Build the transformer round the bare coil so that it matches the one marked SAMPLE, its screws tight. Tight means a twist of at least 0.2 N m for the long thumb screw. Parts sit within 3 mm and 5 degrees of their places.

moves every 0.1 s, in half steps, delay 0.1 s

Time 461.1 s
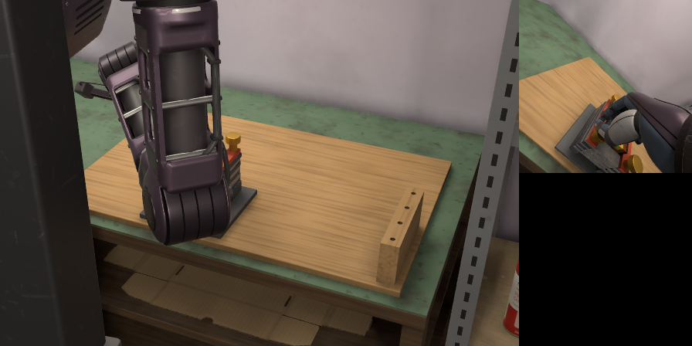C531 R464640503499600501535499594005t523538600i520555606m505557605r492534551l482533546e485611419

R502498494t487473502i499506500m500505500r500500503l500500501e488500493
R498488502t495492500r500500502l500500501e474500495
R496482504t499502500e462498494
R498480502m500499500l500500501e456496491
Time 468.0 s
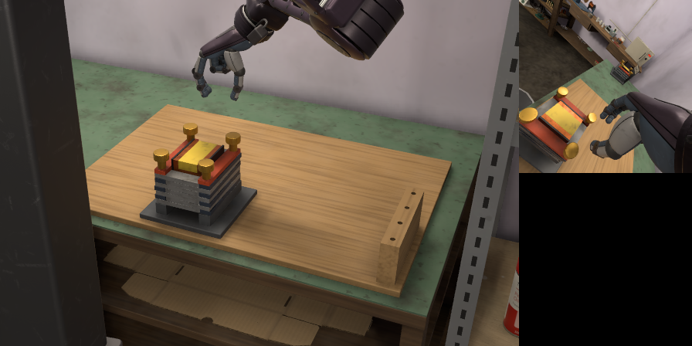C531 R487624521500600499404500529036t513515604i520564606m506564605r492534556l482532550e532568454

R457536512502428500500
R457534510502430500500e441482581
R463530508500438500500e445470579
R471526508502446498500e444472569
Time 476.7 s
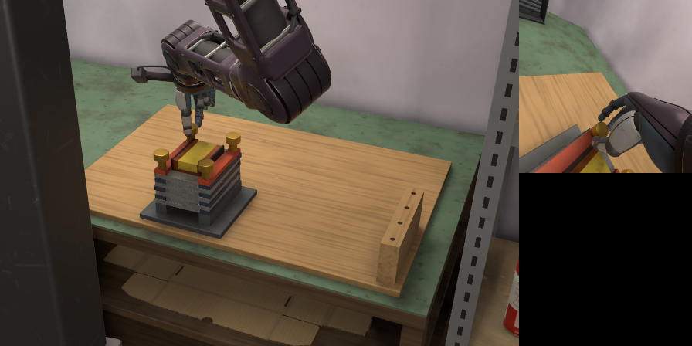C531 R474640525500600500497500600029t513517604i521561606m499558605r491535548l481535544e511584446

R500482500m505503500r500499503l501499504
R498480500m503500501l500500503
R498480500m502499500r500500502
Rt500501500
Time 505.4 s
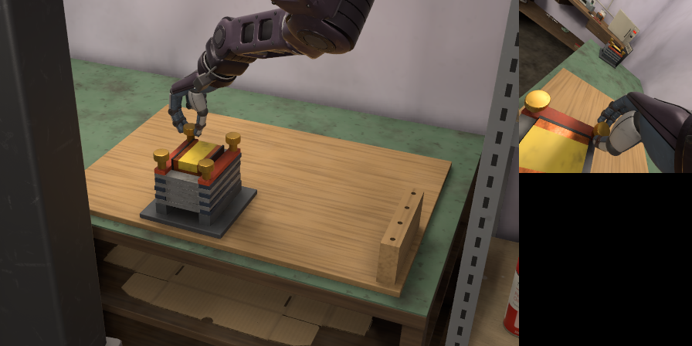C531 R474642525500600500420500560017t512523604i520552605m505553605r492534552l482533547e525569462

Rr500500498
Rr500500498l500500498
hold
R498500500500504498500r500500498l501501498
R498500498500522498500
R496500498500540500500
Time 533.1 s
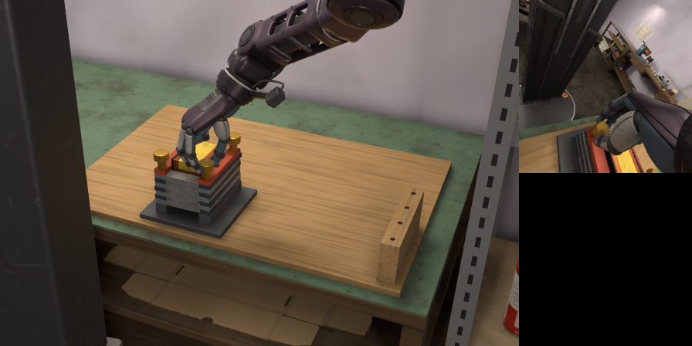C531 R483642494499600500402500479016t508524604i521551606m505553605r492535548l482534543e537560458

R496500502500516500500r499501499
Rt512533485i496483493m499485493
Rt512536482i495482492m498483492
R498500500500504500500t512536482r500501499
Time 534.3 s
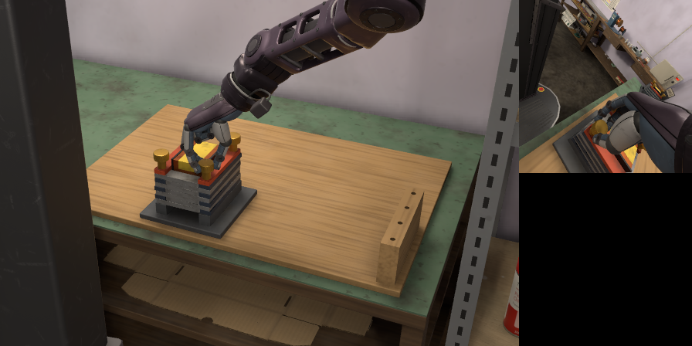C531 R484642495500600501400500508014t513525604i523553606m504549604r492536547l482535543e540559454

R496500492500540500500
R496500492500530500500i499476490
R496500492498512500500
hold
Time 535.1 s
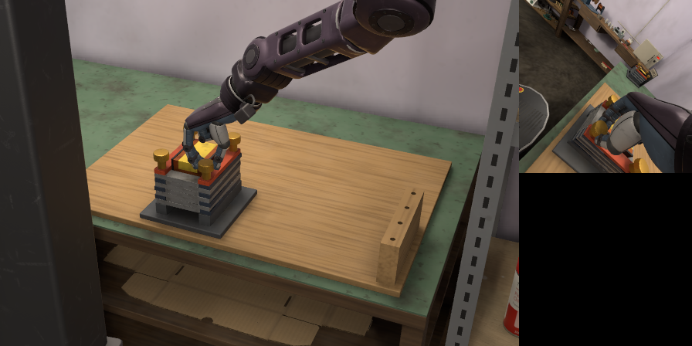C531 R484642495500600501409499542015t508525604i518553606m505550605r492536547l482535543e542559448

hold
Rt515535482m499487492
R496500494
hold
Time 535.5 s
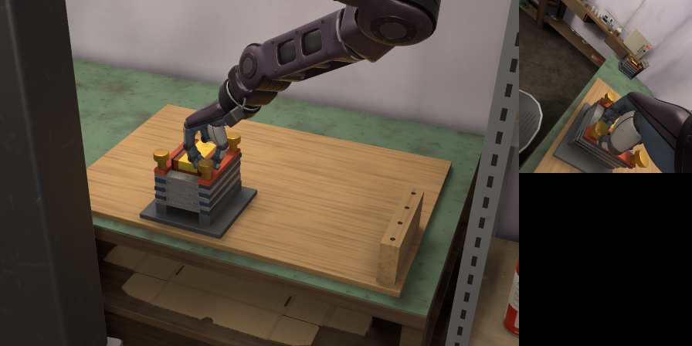C531 R483642495499600501412499547014t507525604i518553606m505551604r492536547l482535543e542560446

Rt513527489i499483493m500490495
R496498494t505510498i500494499m500496499
R496496494t500499500i500501500m500501500
R496494494t500497500i499503500m500503500
Rt500496499i499505499m500505499
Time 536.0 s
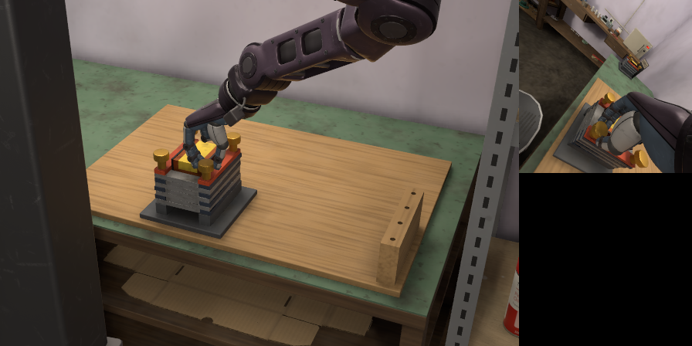C531 R483641495499600501412499547019t506522604i518555606m505553605r492536547l482535543e542560446

R496494496t504490500i500511499m500512500r500499504l500499501
R498494498t505490500i501509499m500513500r500499503l500498505
R500488500t505494501i502505500m500508501r500498506l500499503
R500482502t503499500m500501500r500500503
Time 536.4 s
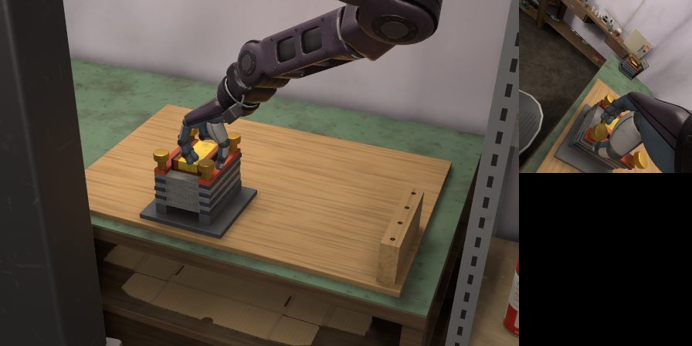C531 R483640494500600500412499547039t511513604i519564605m505565605r492535550l482533546e543559445

R498480500t501502500r500501503l500500501
R498480500t501502500r500500502
R498486500r500500502
Rl501500501
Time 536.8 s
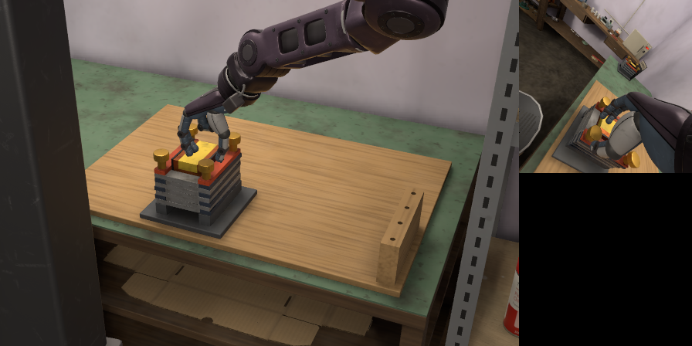C531 R483636494500600501412500547037t512515604i520564606m505564605r492535554l481533547e544558445

Rr500500501l501500501
Rr500499501
R498500500500498500500i500499500r500499501l500500502
R498500500500486500500t500507499i500496499m500497499r500499500
R498500500500472500500t500503500i500497500m500497500r500500501
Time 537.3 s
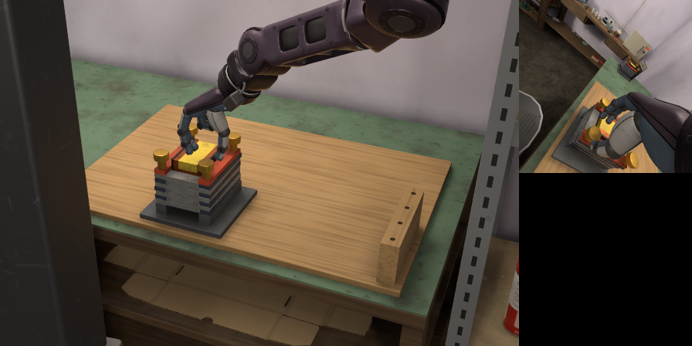C531 R483636494500600501410500544035t513516604i520563605m505563605r492534555l482533549e544557446

R498502500500450500500t501509499i500495499m500496499r500500499
R498502500500430500500t500498501i500501501m500501501r500500501
R496502502500416500500t500498501i500501500m500500501
R496502500500410500500
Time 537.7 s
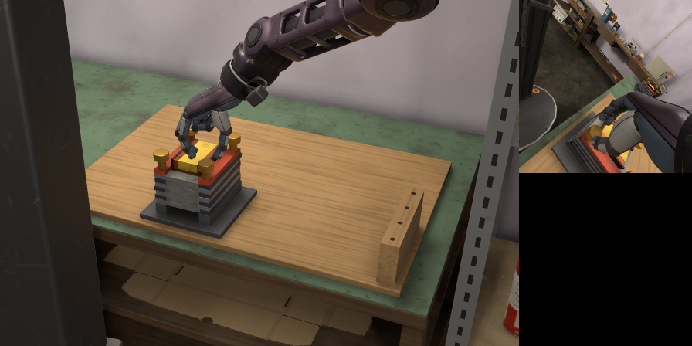C531 R483636494500600501400500498030t513519604i520561606m505561605r492534556l482533550e542556455

R496502500500412500500
R498506500500422498500
R498514500500440498500e463506544
R498522500500460498500r500500499e468508532
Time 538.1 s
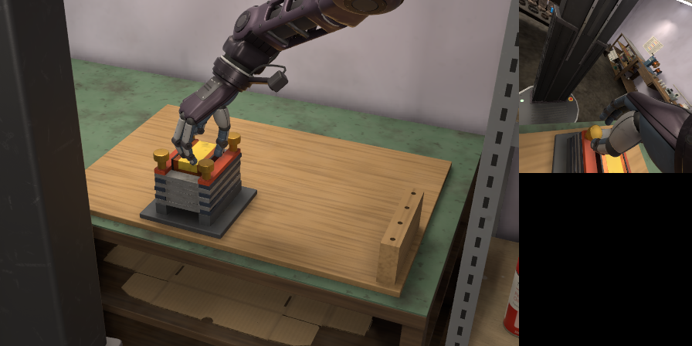C531 R483638494499600501416500446031t513518605i520561605m505561606r492534556l482533550e534558465

R498522500e479510517
R498518498500494500500
hold
hold
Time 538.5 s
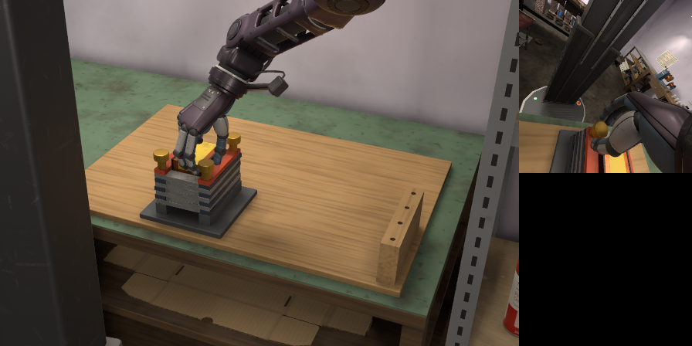C531 R483642494499600501421499438031t513518605i520561605m505561606r492534555l482533550e531559467

hold
Rt500506500i500496500m500495500
hold
Rt500506500i500496500m500494500
Rt500501499i500496500m500494499
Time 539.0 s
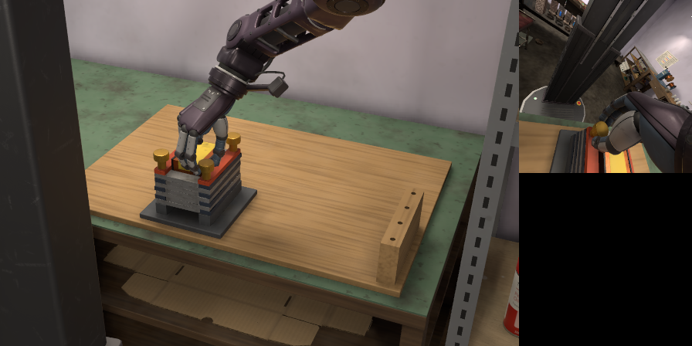C531 R483642494499600501421500438023t513521605i520558605m505556606r492534555l482533550e531559467

Ri500496500m500494499
Ri500496500m500497500
Ri500495500m501500500
Rt500501500i500495500m500501500
R500500500t501513497i499495498m500493497r500500499
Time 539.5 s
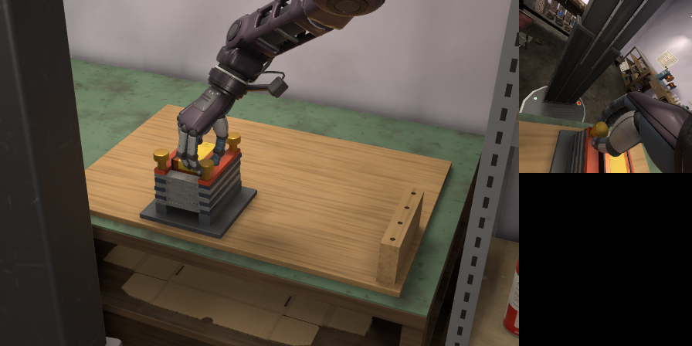C531 R483642494499600501421500438021t513520604i520554606m505553606r492534555l482533550e531559467

Rt502524492i498490496m499487494r500500497l500500498
Rm499489495l501500498
Rt503524491i498488495m499488494
Rm500488495r500500498l501501498
Rr500500498l500500498
Ri499488496r500500498
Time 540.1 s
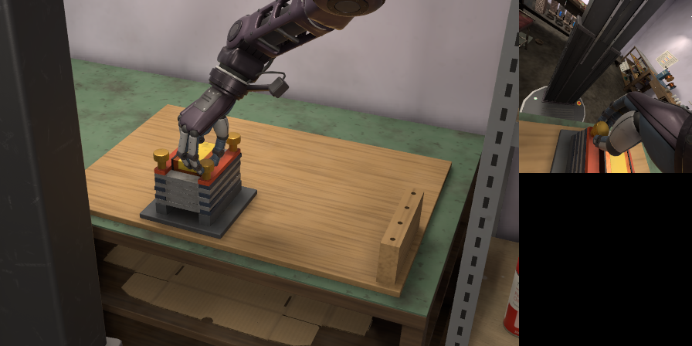C531 R483642494499600501421500438017t512523604i519553605m505552605r492534552l483534547e531559467

Rr500500498l500500498
hold
Rr500500498l500501498
hold
hold
Rr500501499l500501499
hold
hold
hold
Rr499501499l500500499
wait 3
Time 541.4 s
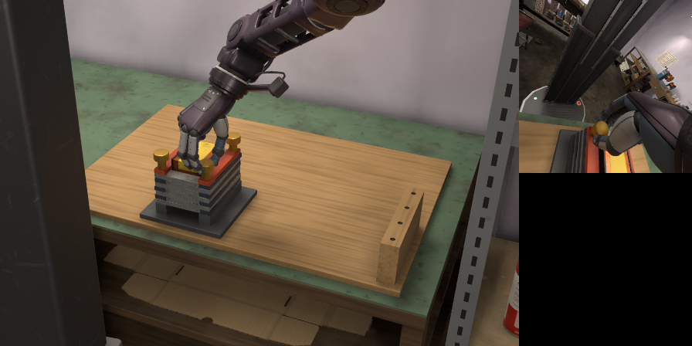C531 R483642494499600501421500438017t513523604i520553605m505552605r491535547l481535543e531559467

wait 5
R498500498500508498500
R498500498500514498500
R498498498500512500500
Rt504526490i497486495m499486494r500501500
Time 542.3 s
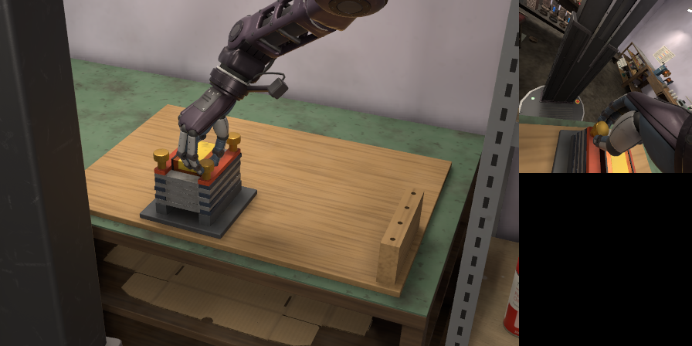C531 R483642494500600501417500444017t511523604i520553605m505552605r491535547l481535543e532559466

R498500500t505528488i497485494m499485492
Rt506531486i497484494m499483492
Rt507533485i498483493m500483491
hold
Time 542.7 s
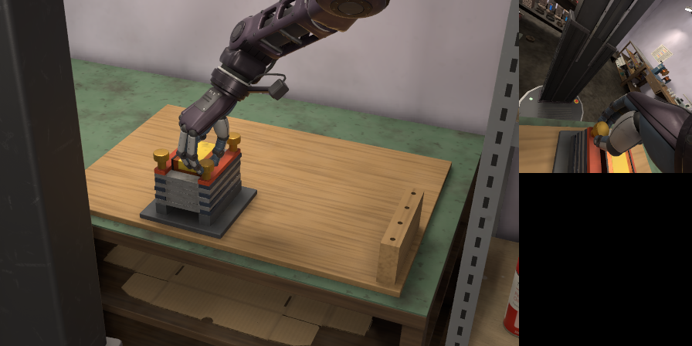C531 R483642494499600501417500444016t511523604i519553605m505552605r491536547l481535542e532560466

R498500500500508500500
R500500498498514500500
R502498496500512500500
hold
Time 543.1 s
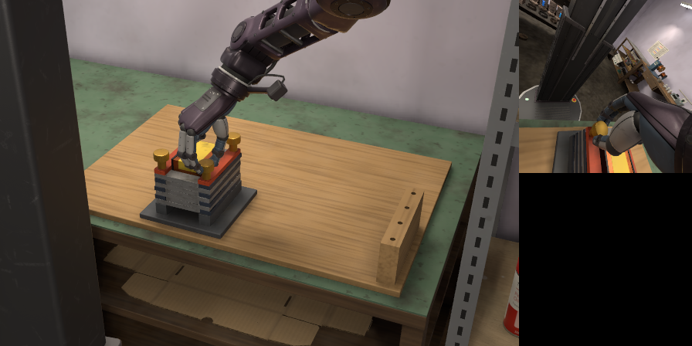C531 R483642495499600500414499449017t512523604i521552605m509552605r491536547l481535542e532560465

R500500498
hold
Rt508533484m495482491
R500500498500508500500
R500500498500514500500
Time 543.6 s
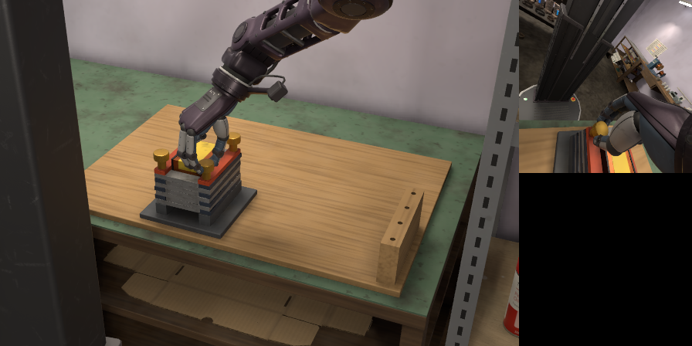C531 R483642495499600501413500451017t512523604i521552605m509552605r491536547l481535542e533560464

hold
R500500498500504498500
Rt510533483m495481490
hold
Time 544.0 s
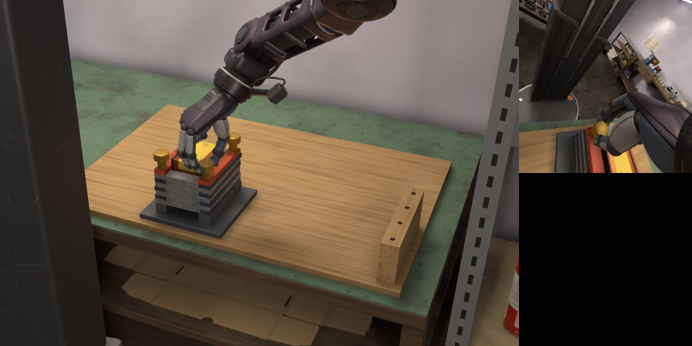C531 R483642494500600501410500456016t511523604i522552605m509553605r491536547l481535542e534560464

R500500498500502500500
R500500498498508500500
R500500498498514500500
R500500498500512500500t511533484
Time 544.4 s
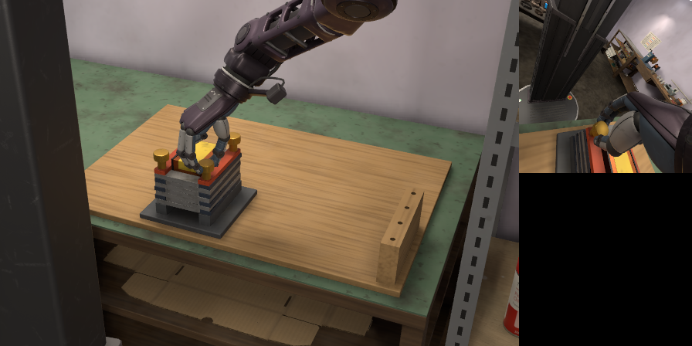C531 R483642495499600500409500459016t511523604i522552605m509553605r491536547l481535542e534560463

hold
hold
R498500498500510500500t513534483m495480489
R498500498500516500500
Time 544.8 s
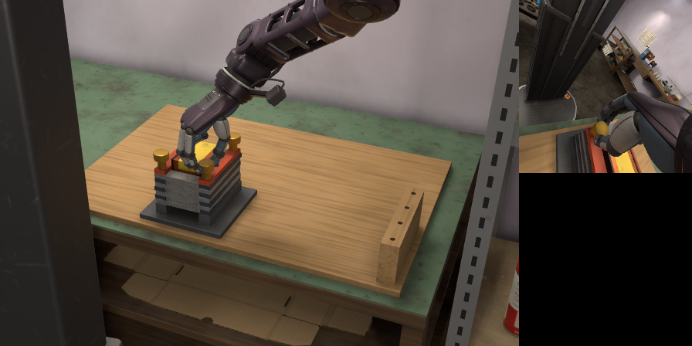C531 R483642495499600500407499463016t511523604i522552605m509553605r491536547l481535542e534560462

hold
hold
R498500498500510500500
R498498498500516500500
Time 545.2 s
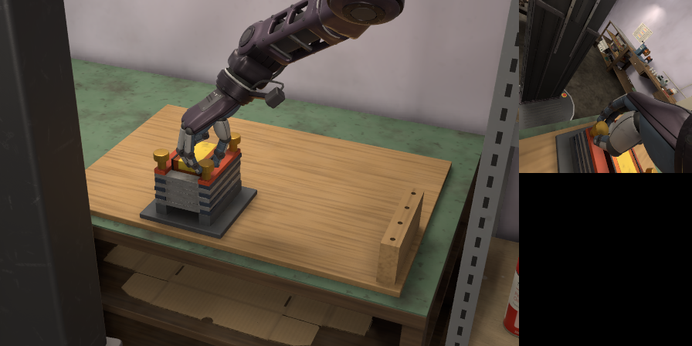C531 R483642494499600500405499470016t511523604i521552605m507552605r491536547l481535542e536560460

R498498498500514500500
Rt514534483m497481490
hold
hold
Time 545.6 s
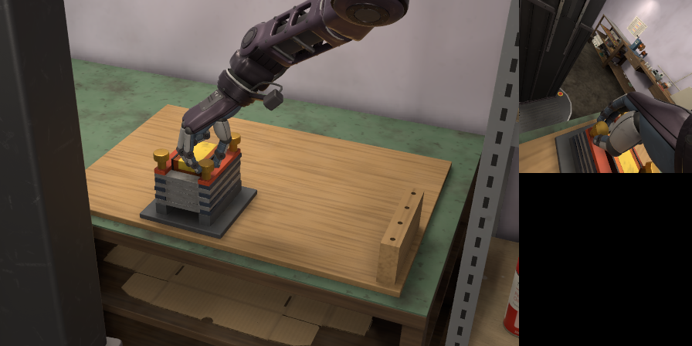C531 R483642494499600500403499476016t515523604i521552605m507553605r491536547l481535542e536560459

R498500498500506500500
R498500498500510500500
hold
hold
